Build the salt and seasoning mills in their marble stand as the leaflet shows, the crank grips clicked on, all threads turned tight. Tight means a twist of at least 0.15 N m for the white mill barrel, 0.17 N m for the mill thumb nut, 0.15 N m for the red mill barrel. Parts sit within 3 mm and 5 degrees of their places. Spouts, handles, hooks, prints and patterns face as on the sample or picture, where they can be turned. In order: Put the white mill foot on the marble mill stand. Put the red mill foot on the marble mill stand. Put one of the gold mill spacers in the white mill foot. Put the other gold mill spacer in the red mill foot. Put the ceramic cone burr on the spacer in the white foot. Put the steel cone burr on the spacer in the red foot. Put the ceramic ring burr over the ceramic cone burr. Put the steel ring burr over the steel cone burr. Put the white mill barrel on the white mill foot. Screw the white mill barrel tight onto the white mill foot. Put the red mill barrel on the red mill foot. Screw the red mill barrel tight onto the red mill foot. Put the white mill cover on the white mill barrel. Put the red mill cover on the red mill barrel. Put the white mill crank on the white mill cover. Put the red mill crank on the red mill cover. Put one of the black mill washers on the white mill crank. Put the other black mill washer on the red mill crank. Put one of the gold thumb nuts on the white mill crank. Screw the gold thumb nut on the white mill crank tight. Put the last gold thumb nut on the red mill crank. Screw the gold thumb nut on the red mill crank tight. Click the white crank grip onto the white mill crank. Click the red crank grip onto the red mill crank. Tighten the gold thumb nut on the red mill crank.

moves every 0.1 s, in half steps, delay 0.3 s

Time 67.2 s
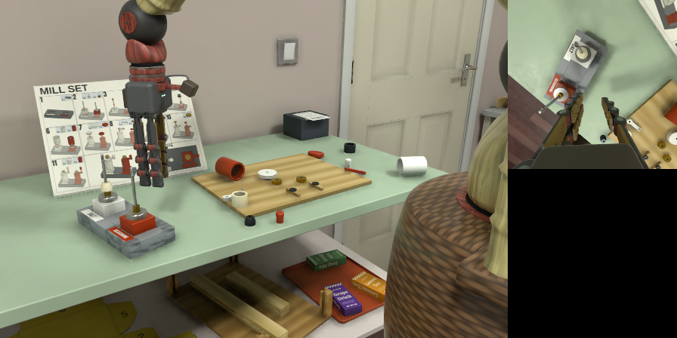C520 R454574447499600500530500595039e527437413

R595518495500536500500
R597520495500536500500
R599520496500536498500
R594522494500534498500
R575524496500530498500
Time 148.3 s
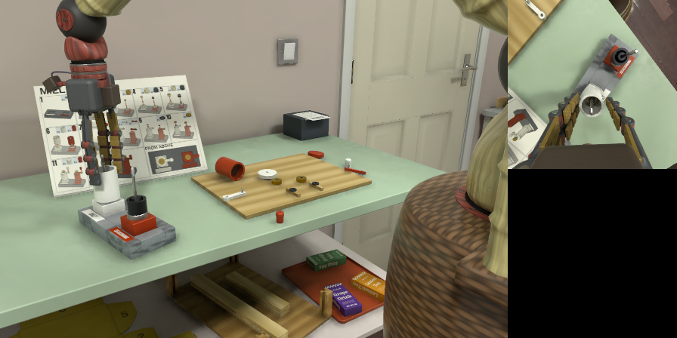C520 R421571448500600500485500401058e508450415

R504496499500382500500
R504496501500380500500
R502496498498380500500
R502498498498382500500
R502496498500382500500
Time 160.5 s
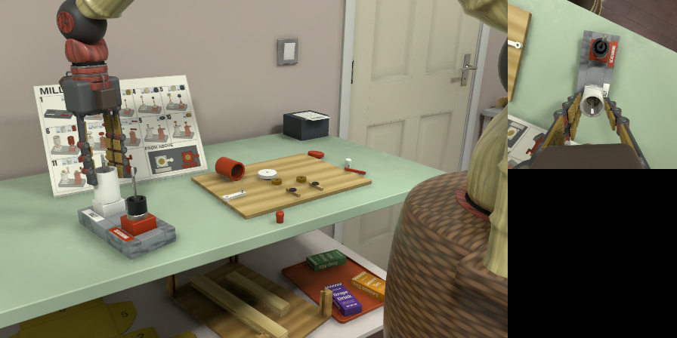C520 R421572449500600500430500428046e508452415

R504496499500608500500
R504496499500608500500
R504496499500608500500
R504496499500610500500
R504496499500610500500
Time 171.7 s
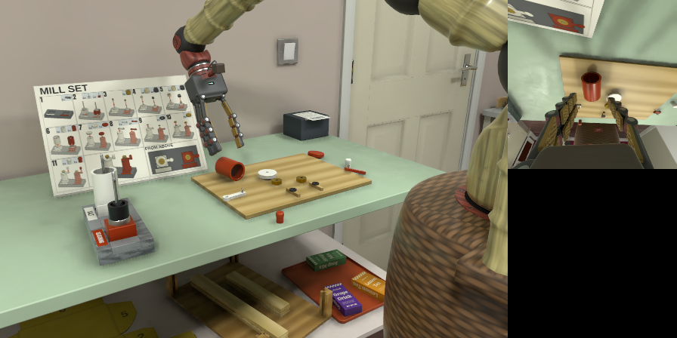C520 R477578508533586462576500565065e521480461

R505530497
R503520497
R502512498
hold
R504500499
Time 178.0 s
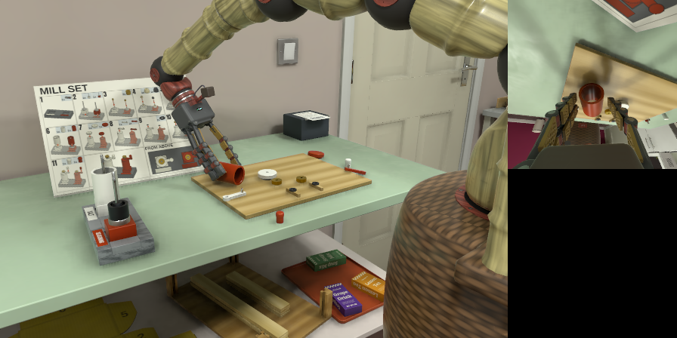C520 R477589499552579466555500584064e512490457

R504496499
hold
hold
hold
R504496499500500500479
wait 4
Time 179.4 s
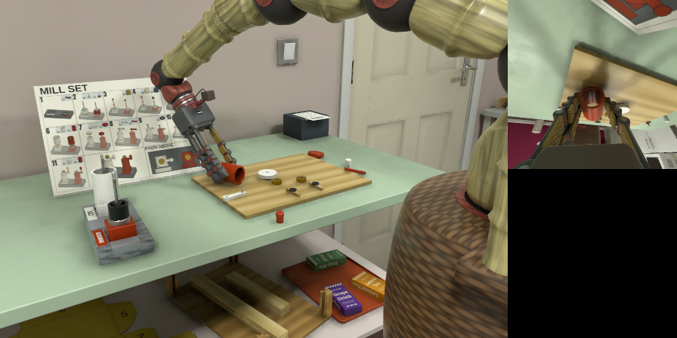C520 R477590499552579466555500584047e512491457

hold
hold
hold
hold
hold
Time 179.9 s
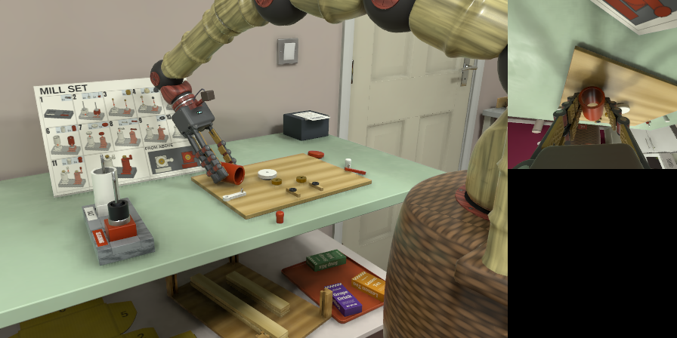C520 R477590499552579466555500584047e512491457

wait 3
R505472497494494509500
R503450495486488517500
R499430494482482525500
R500434490478480526500
R495434487477480528500
R492436480477480528500
R487438475479480528500
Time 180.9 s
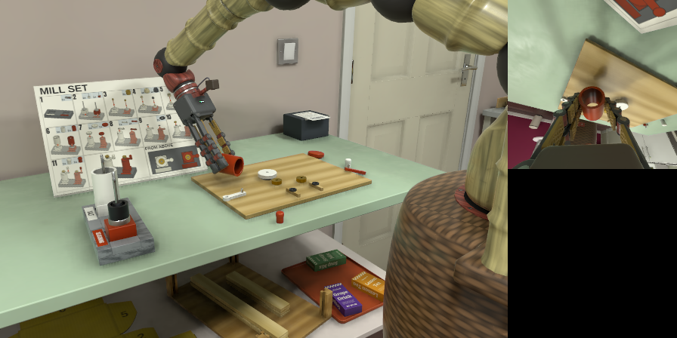C520 R476579498544582462544517588047e516480456

R485442468481478529500
R482448461481478529500
R479452456481480529500
R479462454483482529500
R478468452483482529500
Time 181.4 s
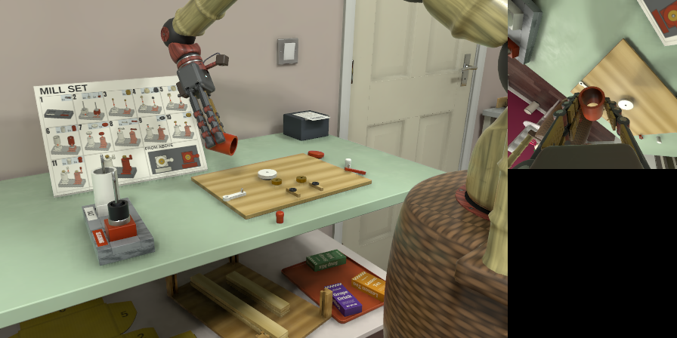C520 R472565491531584455519541589047e521467453

R476476450486480528500
R473478447486480528500
R473482447487480530500
R474484449487482530500
R474484449487482530500
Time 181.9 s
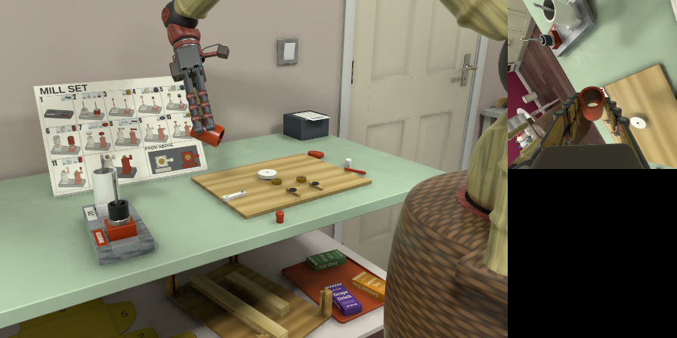C520 R465558479519583448492554584047e523458448

R474482449489482530500
R475482447489482532500
R475482447489482532500
R475484447491482531500
R474484449491482531500
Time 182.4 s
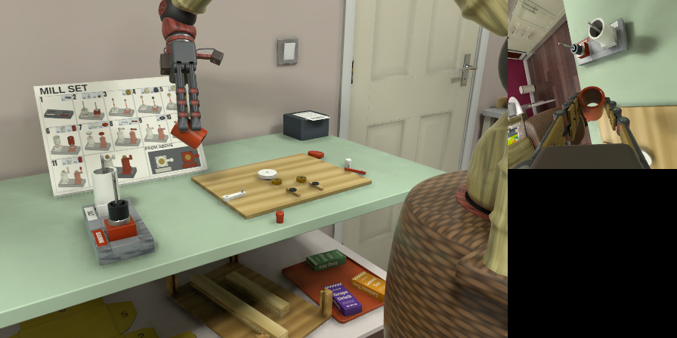C520 R459555467508581442467557575047e525452443

R475484447493482533500
R473482449493482533500
R475482447493482533500
R475484447493482533500
R475484447495484534500
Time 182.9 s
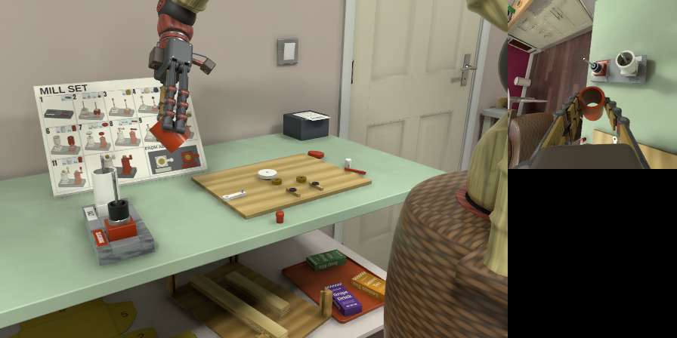C520 R451552454496577436440549563047e526447437

R473482447496484534500
R473482447496484536500
R471482444496484536500
R473486445496484536500
R474492449498484536500
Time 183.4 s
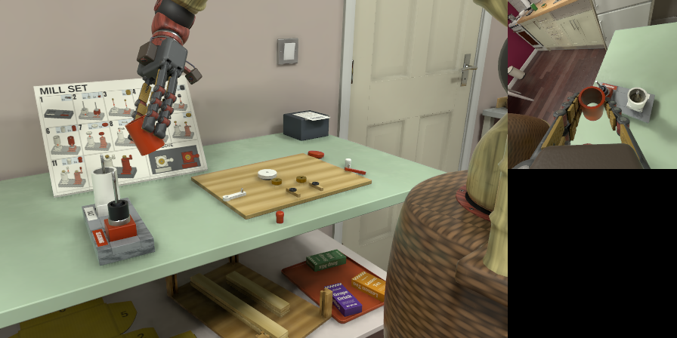C520 R444548440484571431419531550047e527444432

R479514456499486533500
R485536466498490526500
R492560480498494516500
R498570491
R501562496
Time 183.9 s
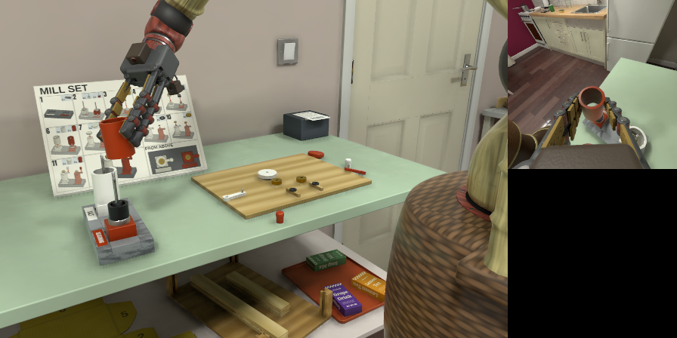C520 R437549427474564427408505538047e526445429

R503548497
R502526498
R505512497
R504500499
R504498501
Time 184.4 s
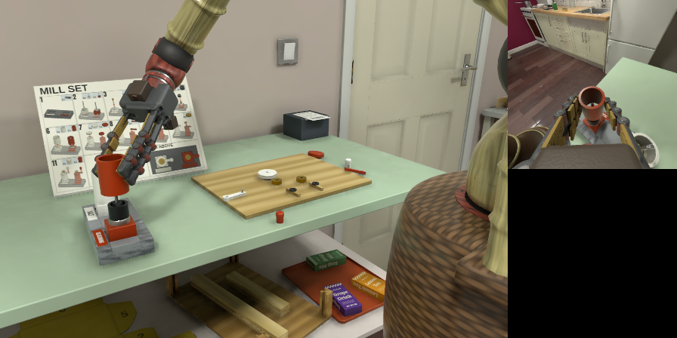C520 R435564425472562426407501536047e521453431

hold
R502496500
hold
hold
hold
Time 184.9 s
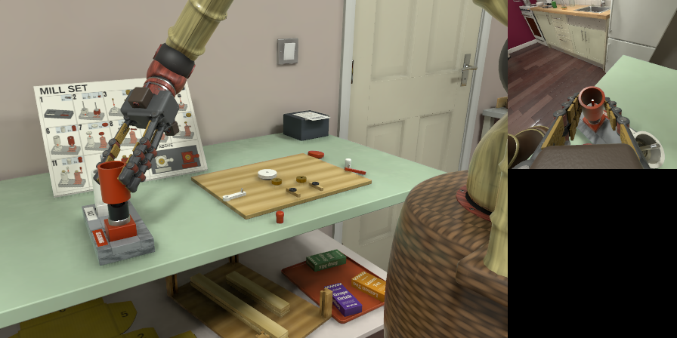C520 R436566425472562426407501536047e521453431

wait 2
R502510498
R502524498502500502500
R502532498
R502530500
R504530499
R504526499
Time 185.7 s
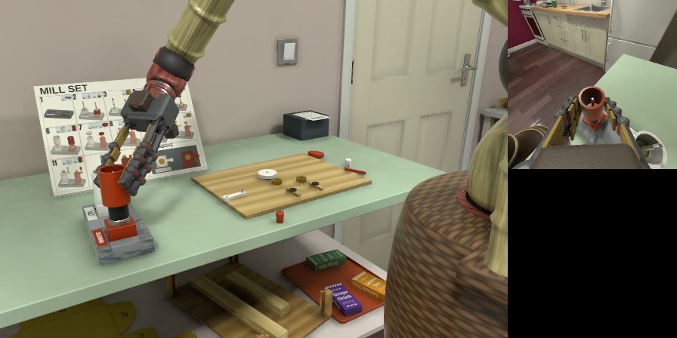C520 R435569425472562427407500536047e520455432

R504520499
R504516499
hold
hold
R504512499500500498518
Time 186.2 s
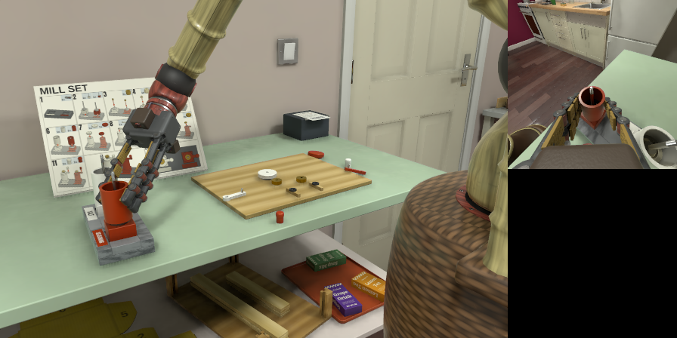C520 R435576425471561426407500536047e518459433

hold
hold
hold
R503504497
hold
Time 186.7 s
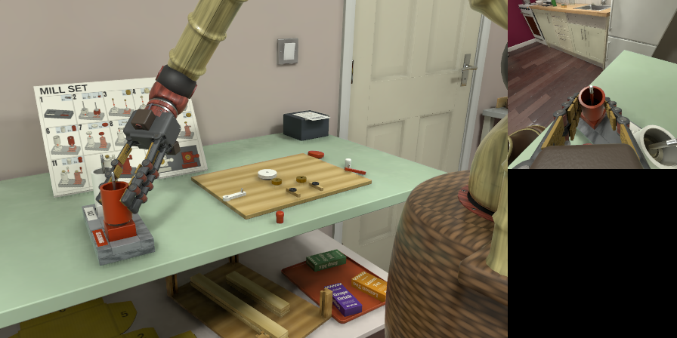C520 R435576425472561426407500536047e517461434

hold
hold
hold
R502496500
hold
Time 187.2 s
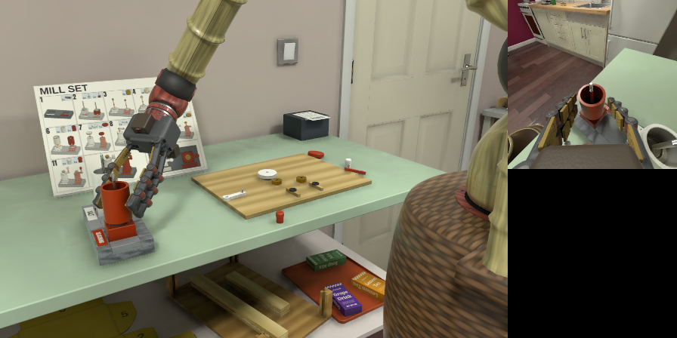C520 R436578425472562426407501536065e518460434

hold
R503492497515496499500
R503490497529492498500
R501484494537490498500
R503488495535488498500
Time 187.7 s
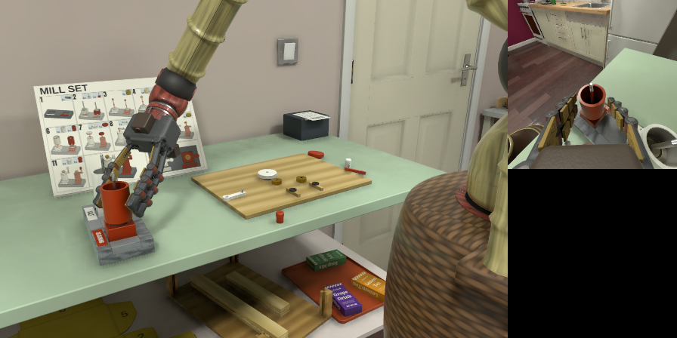C520 R436578425473564428406500535065e518459433

R501486496533488497500
R502490498534488495500
R501488496534488495500
R501486496532488495500
R503486497532488493500
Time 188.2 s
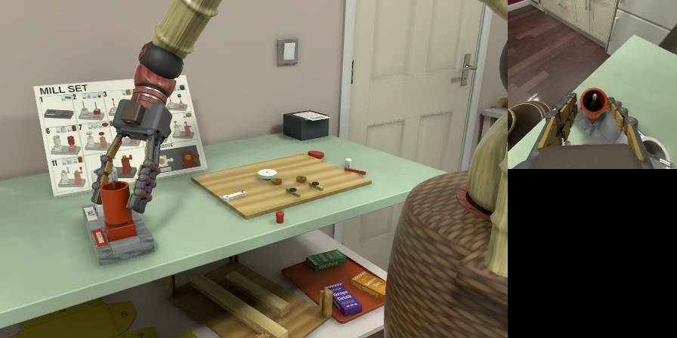C520 R435575424480583449403492525065e520448422

R503486497532488493500
R503488497532486493500
R503488497532486493500
R501486496533486491500
R501486496531486489500
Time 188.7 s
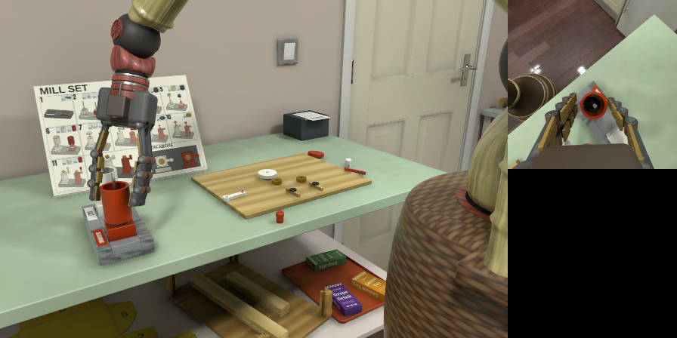C520 R435573424488595470401492513065e521442411

R500488498529486490500
R502490498525482491500
R504492499515454495500
R504494499506422499500
R504496499500402500500
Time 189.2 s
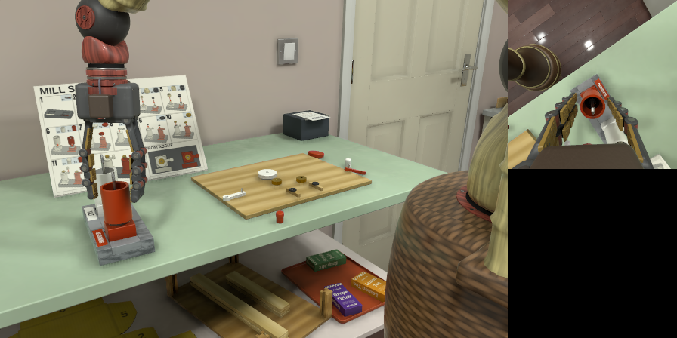C520 R434571423499600497400499497065e519440403

R504496499500398500500
R502496498500398500500
R502496498500404502500
R502496498498438502500
hold
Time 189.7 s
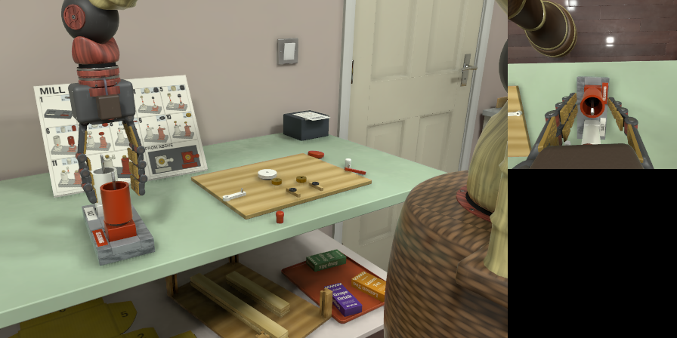C520 R435570423501600500433501426065e519440401

R504496501500496500500
hold
hold
R504498501
R503500503
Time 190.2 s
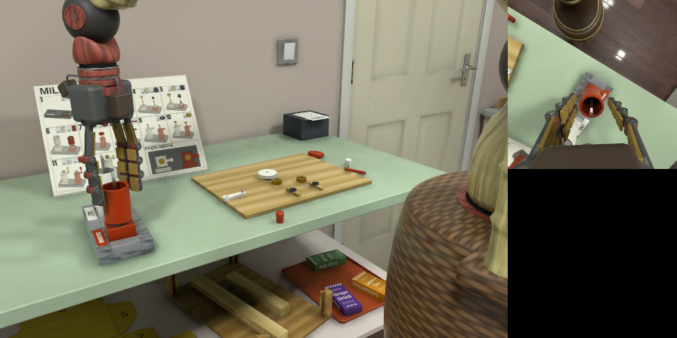C520 R435570423500600500456500410065e519440402

hold
hold
hold
R504496499500500500480
hold
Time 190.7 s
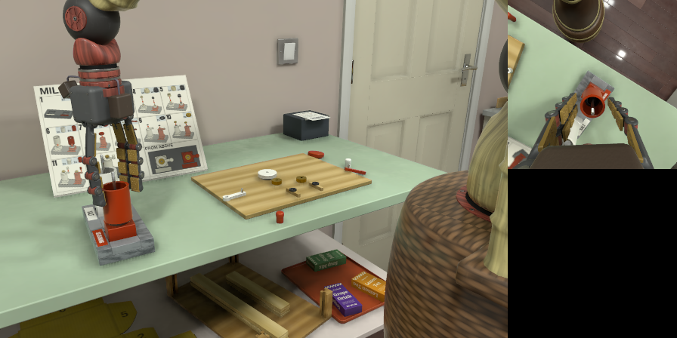C520 R435571423500600500456500410065e519440402

hold
hold
hold
hold
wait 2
R502496500500508500500
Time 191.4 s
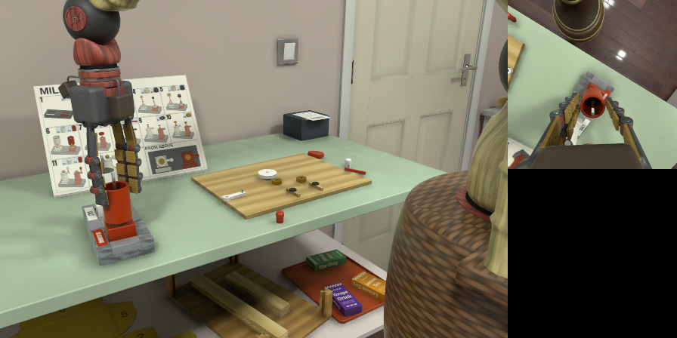C520 R435571423500600500456500410047e519440402

R502496500500546500500
R502496500500590500500
R504496501500614500500
R504496501500618500500
R504496501502618500500
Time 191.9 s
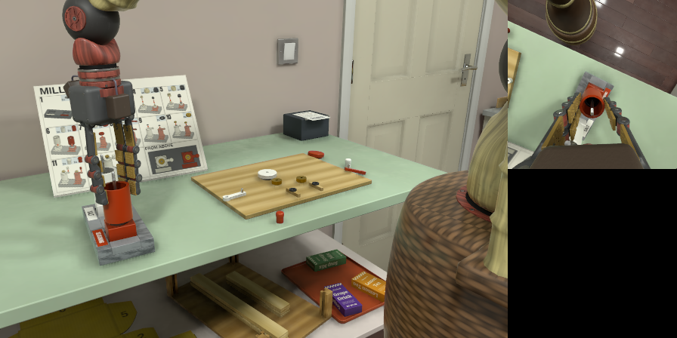C520 R435571423500600499423500436047e518440402

R504496501502620498500
R504496499500620498500
R504496499500618500500
R504496499500618500500
R504496499500618500500
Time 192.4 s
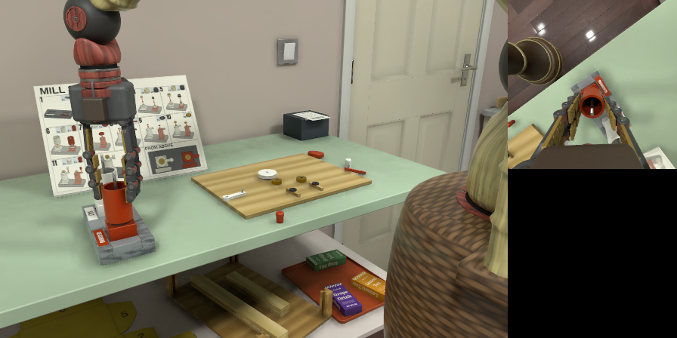C520 R435571423500600500403500524047e519440402

R502496500500620500500
R502496500500620500500
R504496501500618500500
R504496499500618500500
R504496499500620500500
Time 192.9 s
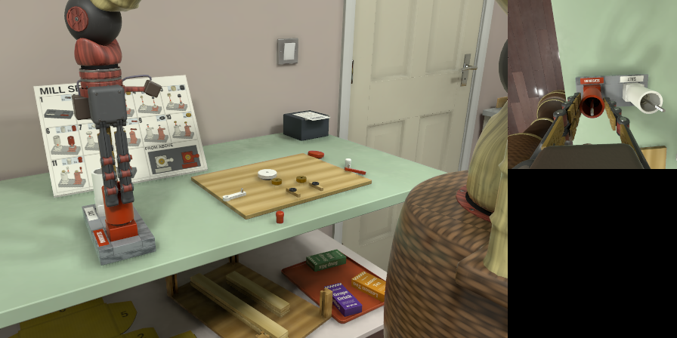C520 R435571423499600500472500596047e519440402

R504496499500620500500
R504496499500618500500
R502496498500618500500
R502496498500618500500
R502496498500620500500
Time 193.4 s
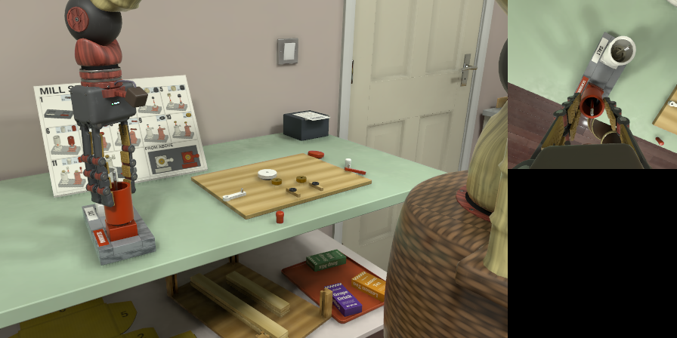C520 R435571424499600500569500572047e519440402

R502496498500620500500
R502496498500618500500
R502496498500618500500
R504496499500618500500
R504496499500620500500
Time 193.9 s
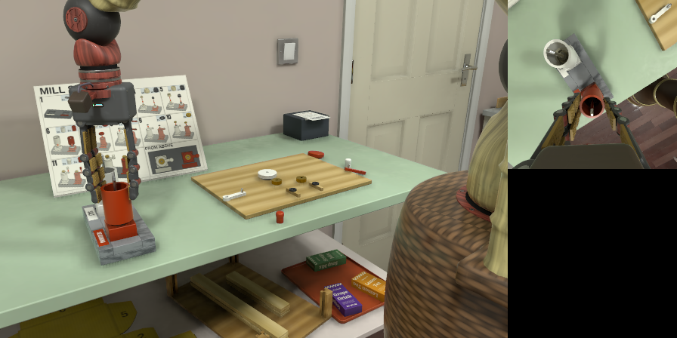C520 R435571423500600500597500477047e518440402

R502496498500620500500
R502496498500618500500
R502496498500610500500
R502496498500572500500
R502496500500530500500
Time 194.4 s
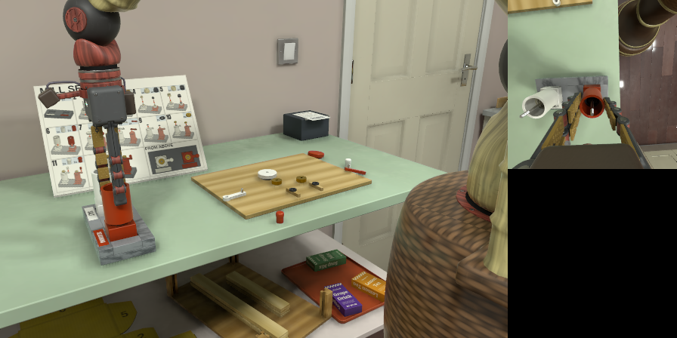C520 R435571423500600500519500402047e518440402

hold
hold
hold
hold
hold
hold
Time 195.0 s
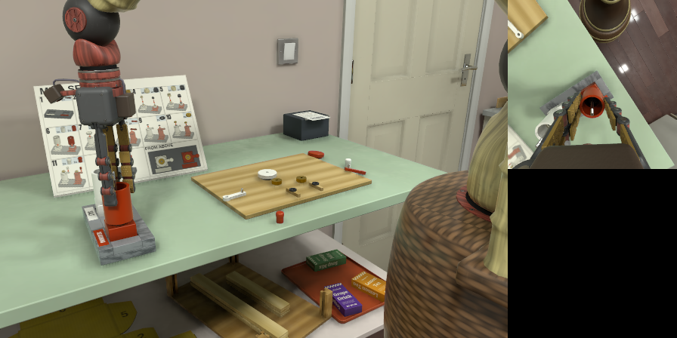C520 R435571423501600500497500400047e518440402

hold
R502494500500500500511
hold
hold
hold
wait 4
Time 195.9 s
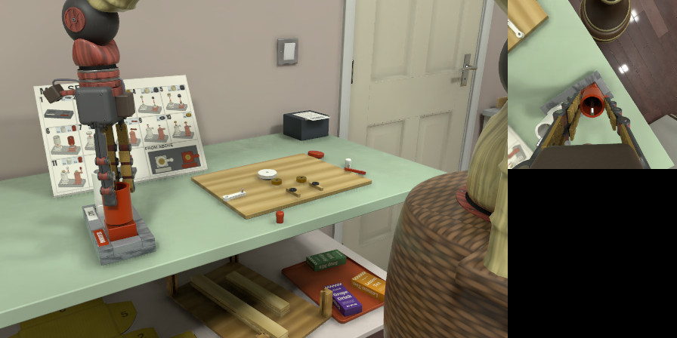C520 R435571423501600500497500400053e518440402

R502498498500476502500
R502498498500432502500
R504496499500396500500
R504496499500382500500
R504496499500382500500
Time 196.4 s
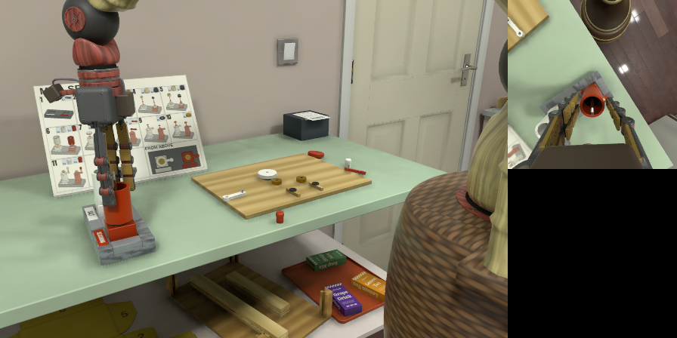C520 R434571423500600500517500401058e518440402

R504496501500382502500
R504496501500382502500
R504496501500382500500
R502496498500382500500
R502496498500382500500
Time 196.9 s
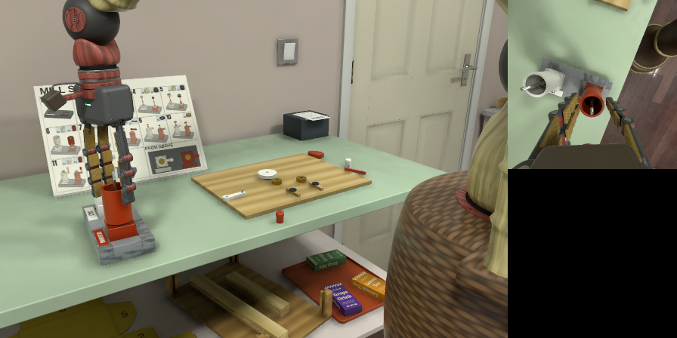C520 R435571423500600500589500455058e519440402

R502496498500382500500
R504496499500380500500
R504496501500380500500
R504496501500382500500
R502498500500382500500
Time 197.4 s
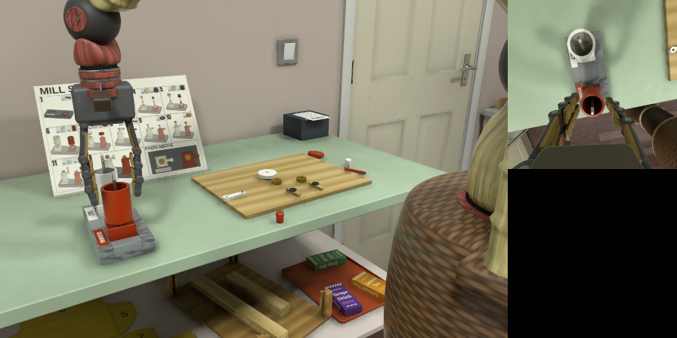C520 R435571423500600500578500563058e519440402

R502498498500382500500
R502496498500382500500
R502494498500382500500
R504496501500382502500
R504496501498382502500
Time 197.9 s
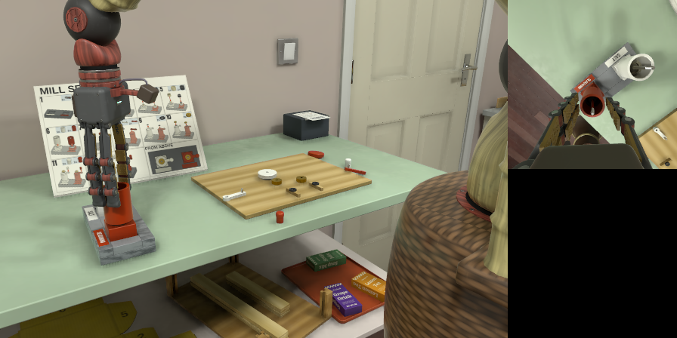C520 R435571423500600500495500600058e518440402

R504496499500382500500
R502496498500382500500
R502498498500382500500
R502496500500382502500
R502496500500380502500
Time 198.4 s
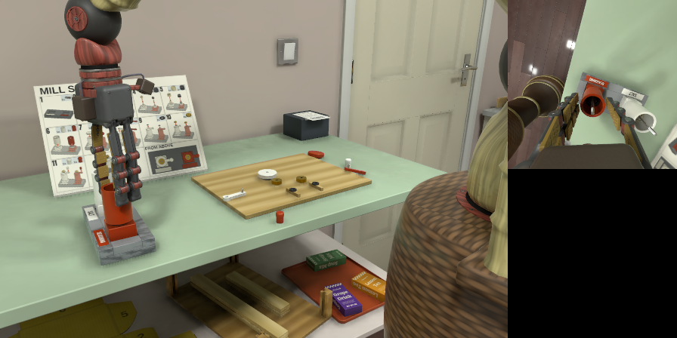C520 R435571423500600500411500546058e518440402

R504494501500380500500
R504496499500382500500
R502496498500382502500
R502496498500406502500
R504496499500450500500
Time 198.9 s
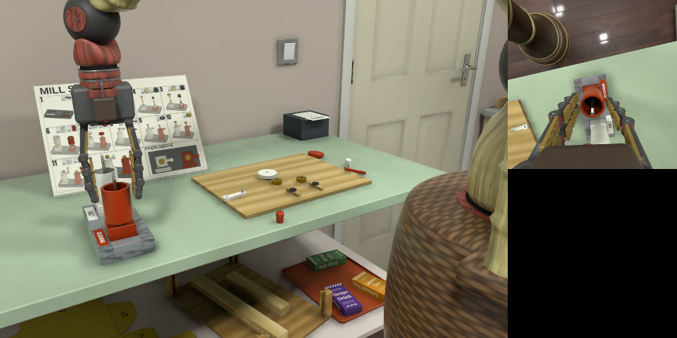C520 R435571424501600500416500446058e518440402

R504496499
hold
hold
R502496500500502500487
hold
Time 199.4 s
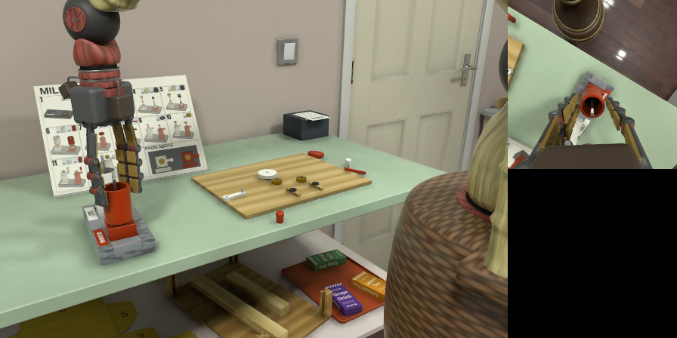C520 R435571423501600500455500411058e518440402

hold
hold
hold
hold
R504496499500524502500
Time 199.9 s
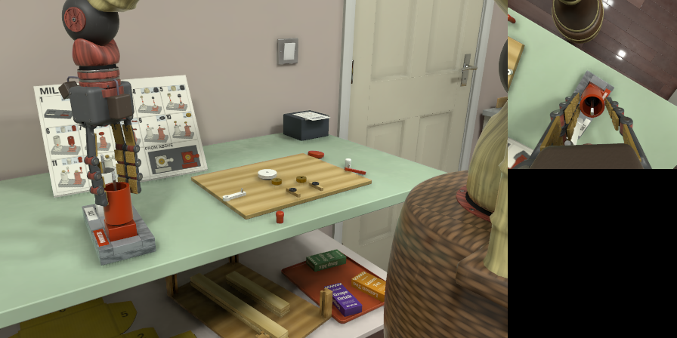C520 R435571423501600500454500411047e518440402

R504496499500568500500
R504496501500604500500
R502496500500618500500
R504496501502620500500
R504496501502618500500
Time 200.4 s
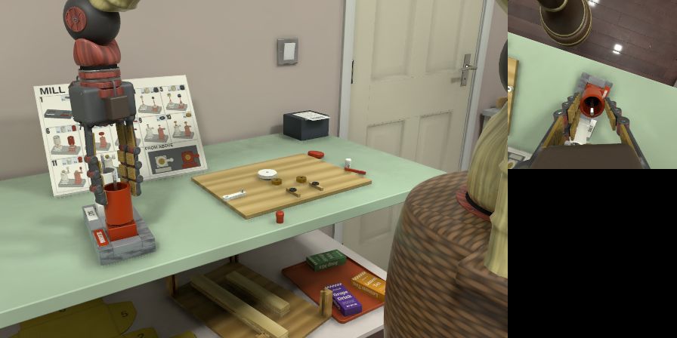C520 R435571423501600500423500436046e518440402

R504496501500618500500
R504496501500620500500
R504496501500620500500
R506496499500618498500
R506496499500618498500
